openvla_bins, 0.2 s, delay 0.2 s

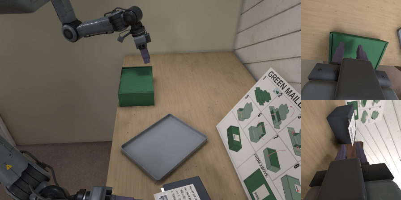R -29 276 557, 98 15 10, 18 -82 -54, 29. L -17 -200 1084, 28 81 51, 2 53 -85, 38. Base. Camera 1455, -3 -80 -59

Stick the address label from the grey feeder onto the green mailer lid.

143 126 131 130 128 129 70 128 128 128 128 128 128 103 128 128 128
